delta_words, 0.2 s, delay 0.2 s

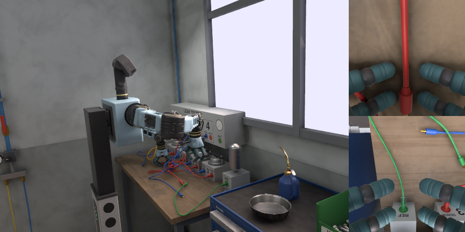R 78 473 1305, -1 100 0, -44 -1 90, 24, tips 19 -20 109, 19 20 109, -19 20 109, -19 -20 110. L -131 682 1827, 1 100 1, -100 1 -10, 23, tips 19 20 109, 19 -20 109, -19 -20 109, -19 20 109. Base. Camera 674, -1 17 99, 100 7 0

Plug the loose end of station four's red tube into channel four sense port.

R right 1 open 1t500500500i500501500m500500500r500500500 L down 4 away 1 tipaway 0 close 9t500495500i500505500m500505500r500495500 B500500500
